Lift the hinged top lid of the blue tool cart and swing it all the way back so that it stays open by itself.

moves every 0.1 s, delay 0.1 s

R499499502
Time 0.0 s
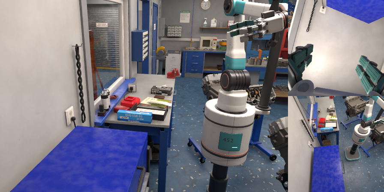C520 R587515471404528510492507401120e629485585

R496504501499501499500
R492512500497502497500
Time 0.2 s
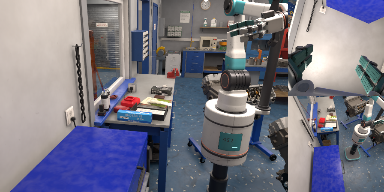C520 R587516471405528510491506401120e629485584

R487522498494504495500
R483531496491506493500
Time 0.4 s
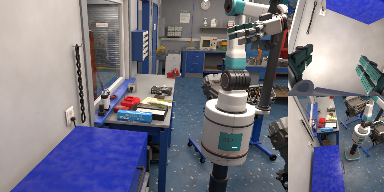C520 R585519471405530511490504401120e629485584

R479538495489508492500
R476543495488509492500
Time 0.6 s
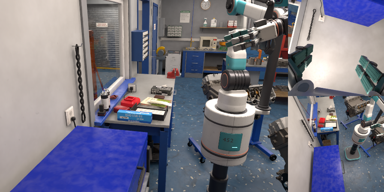C520 R580529469409538515482495402120e632484579

R475545494487509492500
R475545493486509492500
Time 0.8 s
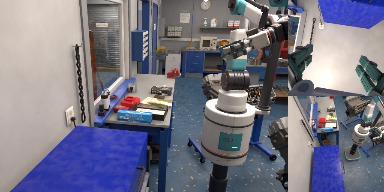C520 R576537468411543517477489403120e632483577

R475545494485509493500
R475545494485509494500
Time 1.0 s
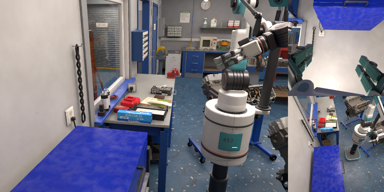C520 R569550466416550518467478408120e633482569

R475546493486510495500
R475546492486510496496
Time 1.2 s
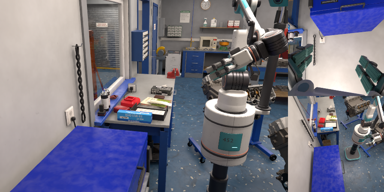C520 R563561464419555519459469414120e633482562

R476545492486510496500
R476545493486510497480
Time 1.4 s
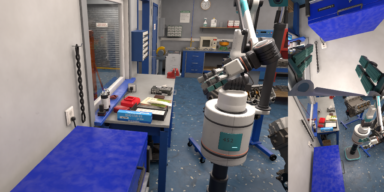C520 R558571462421559520452462421120e631482554

R475545494485510498500
R475545494486510498476
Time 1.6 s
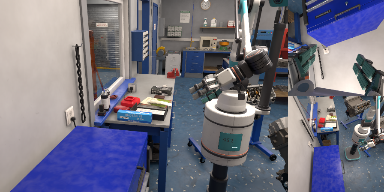C520 R552581460423561519445454430100e628483546

R475544493486510498500
R475544492486510499478
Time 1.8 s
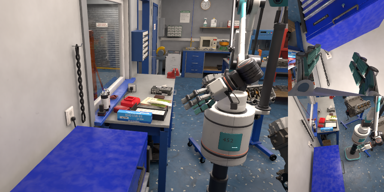C520 R548589459425564519441449437085e627484541

R475544493487510499500
R475544494487510500478
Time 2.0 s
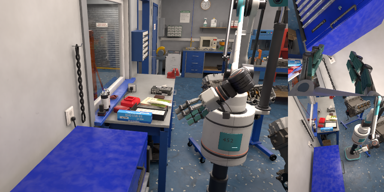C520 R540602457427566518435442451068e620488528

R475544494486511500500
R475544494487511500479
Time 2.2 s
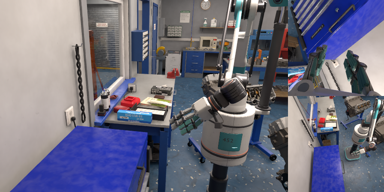C520 R535612455428567517432437463052e614492520

R475544494487510501500
R475544494487510501493
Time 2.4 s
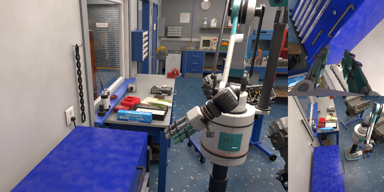C520 R529623454428568516430433474037e608497511

R475544495487511501500
R475544495487511501500
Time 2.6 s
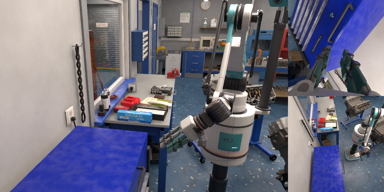C520 R523633452429569515430430487035e602504504

R476540497488510501500
R479536499489509501500
